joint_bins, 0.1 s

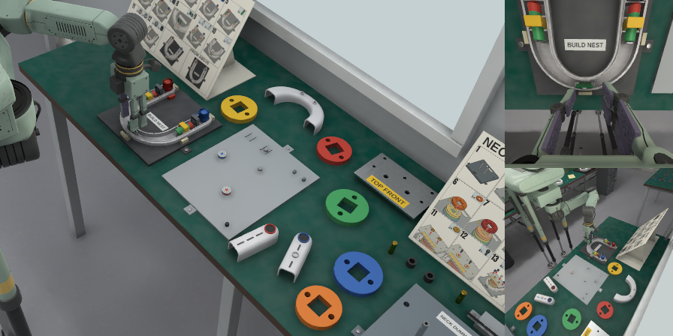R joints -77 98 72 134 71 97 -63, 543 48 71, -2 -1 -100, 7 -100 1, 45. Torso joints 589. Base. Camera -10 -937 1093, 49 48 -73, 77 -63 10

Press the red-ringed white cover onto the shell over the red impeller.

143 133 128 126 125 124 116 104 128 128 128 128
